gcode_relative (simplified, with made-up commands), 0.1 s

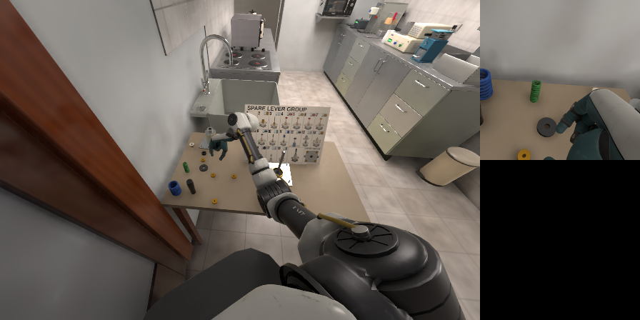R 588 -203 119, -18 33 -93, 85 52 3, 19, tips 15 23 124, 15 71 125, 7 44 74, -10 40 66, -21 39 59. Base. Head -29 46. Camera 85 -42 672, 58 -33 -75, -48 -88 2

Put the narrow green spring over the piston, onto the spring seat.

G91 G1 X10.9 Y20.9 Z-1.9 A0.2 B0.1 C-1.4 S22.1
